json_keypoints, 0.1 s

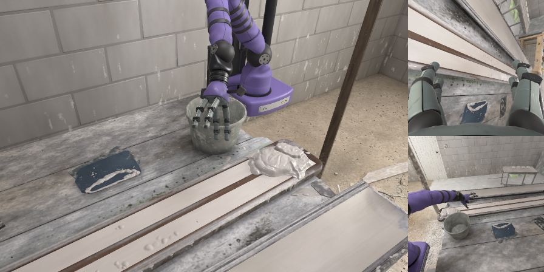R 422 -509 215, 54 -50 -68, 23 -69 68, 126, tips 18 -75 146, 18 75 146, -18 75 146, -18 -76 146. Camera 1026 -961 752, -66 46 -59, 56 83 3
{"arm": {"points": [357.3, -449.6, 296.6, 405.1, -458.3, 164.8, 438.3, -559.8, 264.5], "thumb": [18.4, -75.3, 145.7], "index": [18.4, 75.3, 145.8], "middle": [-18.4, 74.9, 145.8], "ring": [-18.4, -75.6, 145.9]}}

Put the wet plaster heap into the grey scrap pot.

{"arm": {"points": [378.9, -406.9, 295.9, 414.0, -415.4, 160.1, 474.3, -503.5, 259.9], "thumb": [18.4, -75.2, 145.7], "index": [18.4, 75.0, 145.7], "middle": [-18.4, 74.5, 145.7], "ring": [-18.4, -74.7, 145.8]}}
